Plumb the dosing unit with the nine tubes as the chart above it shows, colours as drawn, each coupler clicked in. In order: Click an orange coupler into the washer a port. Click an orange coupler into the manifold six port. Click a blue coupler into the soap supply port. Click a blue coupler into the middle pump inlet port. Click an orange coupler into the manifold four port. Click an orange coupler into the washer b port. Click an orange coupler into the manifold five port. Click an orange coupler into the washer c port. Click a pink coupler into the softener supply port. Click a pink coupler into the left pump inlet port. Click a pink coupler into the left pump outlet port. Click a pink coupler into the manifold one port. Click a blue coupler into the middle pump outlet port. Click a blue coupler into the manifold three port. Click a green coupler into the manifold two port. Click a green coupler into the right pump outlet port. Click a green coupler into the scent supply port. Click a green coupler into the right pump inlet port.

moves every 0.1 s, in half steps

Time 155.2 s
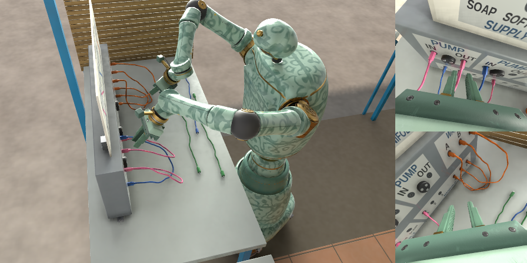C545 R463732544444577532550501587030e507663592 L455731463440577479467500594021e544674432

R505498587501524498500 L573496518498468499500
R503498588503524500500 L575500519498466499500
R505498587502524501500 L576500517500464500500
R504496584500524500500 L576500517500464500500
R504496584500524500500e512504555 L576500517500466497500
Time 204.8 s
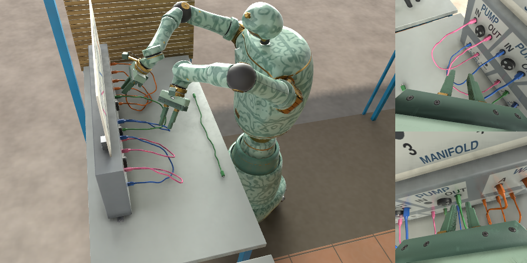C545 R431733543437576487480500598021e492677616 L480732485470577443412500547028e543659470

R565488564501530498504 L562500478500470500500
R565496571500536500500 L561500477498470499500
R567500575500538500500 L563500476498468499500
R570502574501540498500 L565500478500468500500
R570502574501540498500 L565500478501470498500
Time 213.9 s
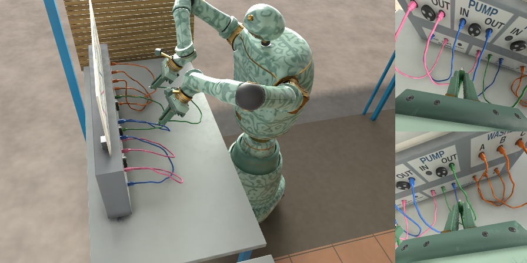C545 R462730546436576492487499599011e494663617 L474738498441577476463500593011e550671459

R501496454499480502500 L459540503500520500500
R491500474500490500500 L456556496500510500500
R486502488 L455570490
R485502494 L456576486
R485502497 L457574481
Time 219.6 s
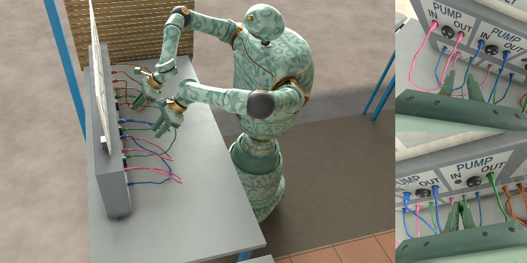C545 R444736520438576484475500597011e490676597 L470734478441577474459500591028e558671451

R481510496 L538488451498464499500
L532488459498470499500
R500500500 L521492471500478500500
L512496484500488500500
hold
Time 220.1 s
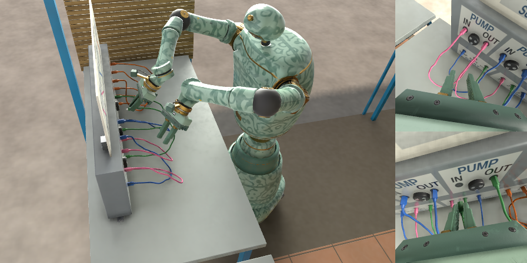C545 R440739519437576483474500597011e490678596 L477732467450576459435499576028e561668451

L503498500
hold
hold
hold
R486500500
R472502497
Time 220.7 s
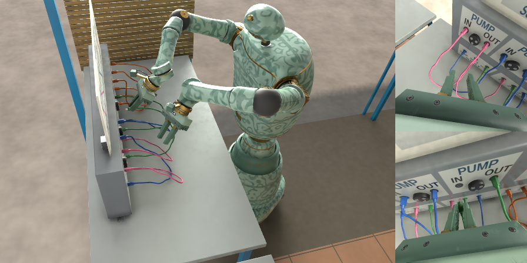C545 R439739519437576483474500597011e489679596 L478732467451576459435500576028e561668451

R466504496500502500500
R467502494499502502500
R472498495
R476498495
R479498495
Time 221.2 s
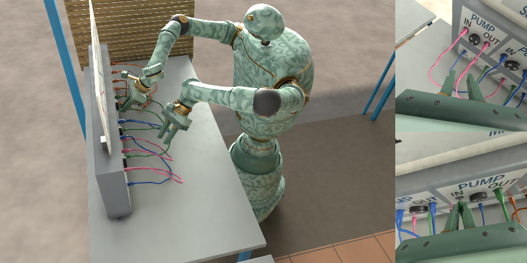C545 R431740517437576484475500597011e489683593 L478732467451576459435500576028e561668451

R480498493
R476498493
R469498492
R464498492
R461498489
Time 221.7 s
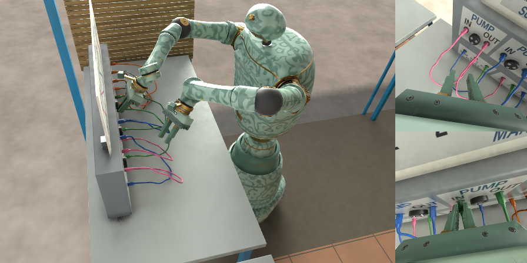C545 R429739517439578485476500597011e489685590 L478731468450576458435500576028e561668451

R467498491
R469498492
R487498498
R503498502
R506498502
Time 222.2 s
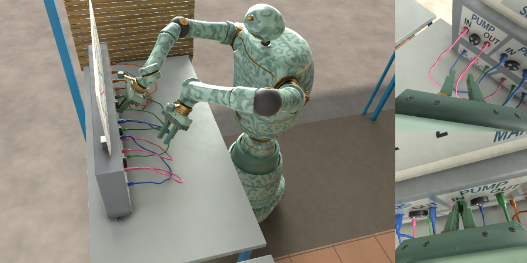C545 R428740517437576484475500597011e489684591 L477732467451576459435500576028e561668450

R506498502
hold
hold
R503498500500500500510
R502496501 L502500501500498500507
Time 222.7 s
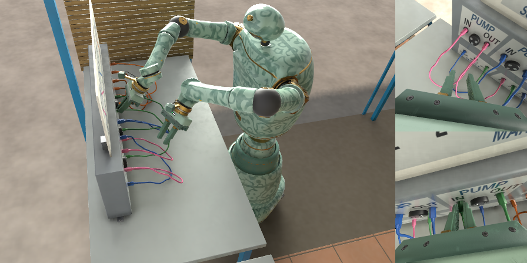C545 R428740517437576484475500597011e489684592 L477732467451576459435500576028e561668451

R509486504 L507500500500496500500
R519476508500500500507 L513500499500494500507
R532466520500502500500e502470528 L521498498500490500500
R542462537500506500507e501464540 L528498495500484500505
R540472561500512500500 L532498496498482499500
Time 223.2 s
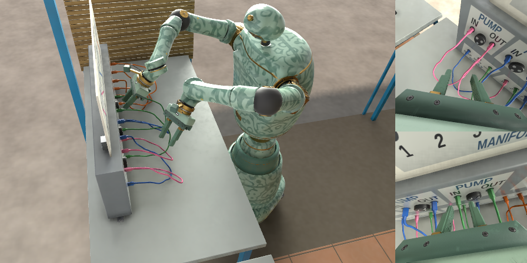C545 R434734520437576484476500597035e489677598 L481732467454577456431500572045e562666451

R536486580500516500508 L534498497498482499506
R533496592501518498500 L534500497500480500500
R532500596501520498507 L532500496500480500505
R532502596501520498500 L534500497500480500500
R532502599501520498508 L535500496500480500505
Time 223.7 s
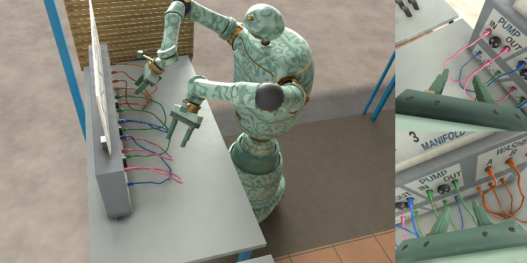C545 R444731545435576495493501600050e491669616 L491732465463576447418500557056e563664452

R532502599501522498500 L535500496501482498500
R531502598501522498508 L534500497501482498506
R532502596501520498500 L534500497498480499500
R534502598501520498503 L534500497498480499500
R532502594501520498500 L532498496500482500500
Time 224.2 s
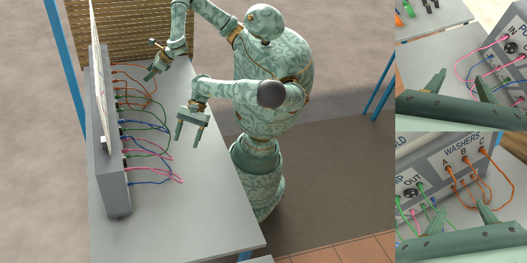C545 R453732571436576507511501599069e495665635 L500732464474577441409500541067e564662453

R530502585501518498500 L530498496500484500500
R522502565501514498500 L524500497500486500500
R515500545500510500500 L516500499500490500503
R507500522502506501500
R503500507 L503500500
